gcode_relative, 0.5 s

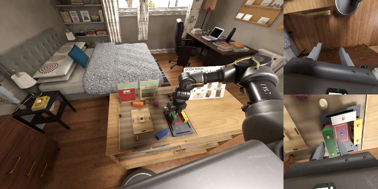R 438 -340 114, 0 0 -100, -9 -100 0, 40. L 420 360 462, 0 0 -100, -90 44 0, 59. Base. Head -15 47. Camera 128 -21 719, 66 -18 -73, -26 -96 0

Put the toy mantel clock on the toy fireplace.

T1 G91 G1 X33.7 Y-14.7 Z40.0 A-0.4 B-1.4 C4.7 S31.4
